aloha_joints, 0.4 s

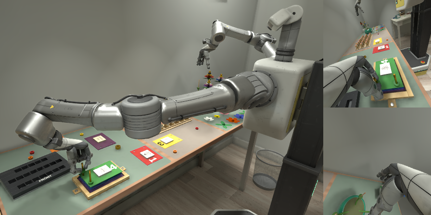R joints 86 77 -60 107 -109 94 -105, 602 -304 318, 0 0 -100, 87 -49 0, 104, tips 9 -10 133, 25 112 135, 7 113 135, -11 113 131. L joints 36 81 -39 56 126 -98 -89, 457 663 60, -24 -6 -97, -25 97 0, 1, tips 18 -38 123, 19 -64 124, 7 -47 73, -11 -45 65. Torso joints 675. Base. Camera -181 966 569, 62 -69 -36, -73 -68 5
[0.622, 1.416, -0.687, 0.978, 2.192, -1.714, -1.556, 0.01, 0.018, -0.038, 0.123, 0.019, -0.064, 0.124, 0.007, -0.047, 0.073, -0.011, -0.045, 0.065, 1.501, 1.350, -1.044, 1.862, -1.902, 1.649, -1.837, 1.00, 0.009, -0.010, 0.133, 0.025, 0.112, 0.135, 0.007, 0.113, 0.135, -0.011, 0.113, 0.131, 0.675, 0.000, 0.000, 0.000]

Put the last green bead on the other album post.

[0.615, 1.389, -0.687, 0.954, 2.173, -1.703, -1.576, 0.01, 0.018, -0.042, 0.121, 0.019, -0.060, 0.122, 0.007, -0.047, 0.073, -0.011, -0.045, 0.065, 1.501, 1.350, -1.044, 1.862, -1.902, 1.649, -1.837, 1.00, 0.009, -0.010, 0.133, 0.025, 0.112, 0.135, 0.007, 0.113, 0.135, -0.011, 0.113, 0.131, 0.675, 0.000, 0.000, 0.000]
